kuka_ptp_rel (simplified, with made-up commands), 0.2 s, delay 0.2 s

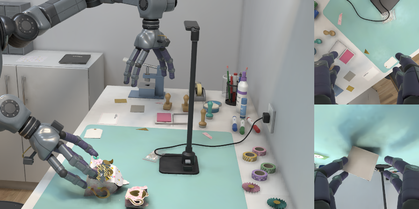R joints 88 34 -109 108 49 -27 -49, 682 137 66, 43 64 -64, -84 54 -3, 98, tips 22 -59 176, 22 58 176, -22 58 176, -22 -64 176. L joints 27 114 -28 100 -69 88 -92, 460 538 214, 0 0 -100, 0 -100 0, 151, tips 22 88 176, 22 -88 176, -22 -88 176, -22 88 176. Torso joints 497. Camera 1617 -417 623, -72 62 -32, 64 76 3

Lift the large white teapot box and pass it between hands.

R: PTP_REL {A1 -0.12, A2 -0.24, A3 -0.06, A4 -0.41, A5 0.14, A6 0.18, A7 -0.13}
R: GRIP(76.9)
R: SET_thumb({thumb_x -0.1, thumb_y 6.9, thumb_z 0.2})
R: SET_index({index_x 0.0, index_y -8.4, index_z 0.4})
R: SET_middle({middle_x 0.0, middle_y 0.2, middle_z 0.4})
L: PTP_REL {A1 -0.52, A2 -0.32, A3 0.60, A4 -0.16, A5 -0.19, A6 0.14, A7 0.20}
